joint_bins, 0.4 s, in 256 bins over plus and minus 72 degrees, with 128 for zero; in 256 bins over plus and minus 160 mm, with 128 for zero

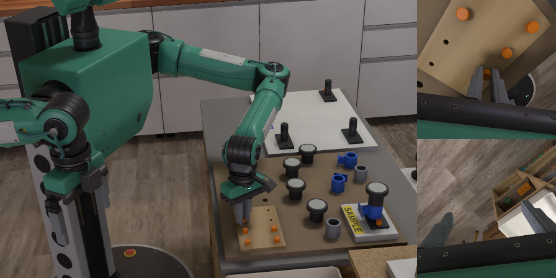R joints 8 110 7 110 114 -96 21, 424 -512 331, 0 0 -100, 0 100 0, 110. L joints 80 14 -93 96 -100 86 54, 525 -41 38, -1 -1 -100, -48 -88 1, 13. Torso joints 548. Base. Camera 1037 -1128 942, -42 77 -48, 89 46 -5

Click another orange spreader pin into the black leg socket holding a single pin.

128 128 128 128 128 128 128 255 133 133 132 133 133 132 128 1 128 128 128 128
